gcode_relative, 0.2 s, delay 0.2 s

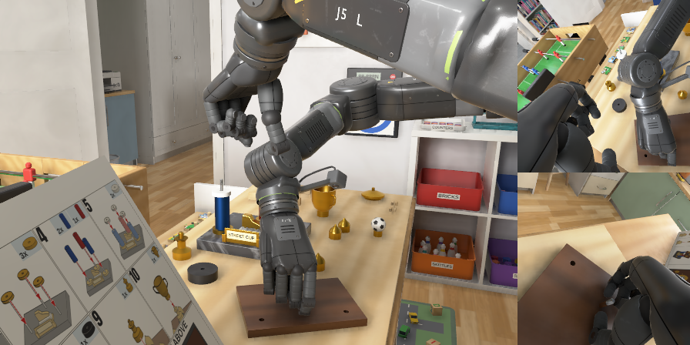R 511 -18 757, 0 0 -100, -14 99 0, 11, tips 17 28 107, 18 65 108, 6 43 74, -10 41 66, -22 39 60. L 569 26 1000, -12 -7 -99, -49 87 0, 28, tips 16 -17 107, 16 -76 108, 6 -44 74, -10 -40 66, -21 -39 60. Base. Camera 596 604 1125, -4 -97 -25, -100 5 0

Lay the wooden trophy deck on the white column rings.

T1 G91 G1 X0.0 Y0.0 Z0.0 A0.0 B0.0 C0.0 S3.5
T1 M100 (index) 0.6 -1.6 0.1
T2 G91 G1 X0.0 Y0.0 Z0.0 A0.0 B0.0 C0.0 S27.5
